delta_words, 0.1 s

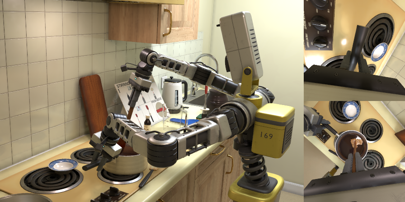R -69 387 1448, -31 95 -6, -45 -10 89, 9. L -187 580 1248, -37 91 20, -78 -42 46, 23. Base. Camera 673, 1 25 97, 100 -4 0

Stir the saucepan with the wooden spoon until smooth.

R left 17 down 2 away 26 tipaway 2 tipleft 1 close 9 L down 1 tipaway 0 close 6 B500500500
